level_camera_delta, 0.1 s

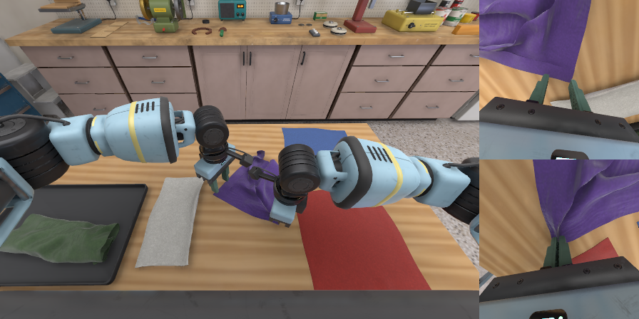R 104 476 215, -2 100 2, 35 -1 94, 3. L -58 460 312, 3 100 -2, -57 0 -82, 40. Base. Head 0 49. Camera 1357, 0 75 66, 100 0 0

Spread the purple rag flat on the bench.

R500500500500500500503 L501508496500501500500 B500500500
